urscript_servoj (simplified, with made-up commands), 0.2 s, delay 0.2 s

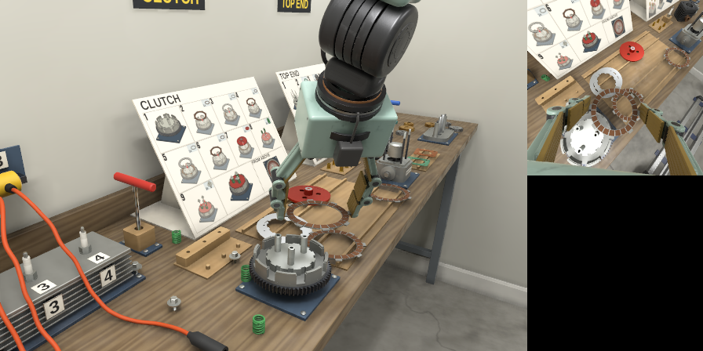R joints 11 39 122 -99 18 -44, 758 -242 934, 30 -36 -89, -77 -64 0, 119. Torso joints 156. Camera 481 374 1250, 50 -79 -36, -84 -54 2
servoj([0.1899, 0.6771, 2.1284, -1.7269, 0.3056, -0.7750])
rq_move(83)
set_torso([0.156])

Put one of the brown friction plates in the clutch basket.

servoj([0.0769, 0.6493, 2.1610, -1.7044, 0.3189, -0.7682])
rq_move(100)
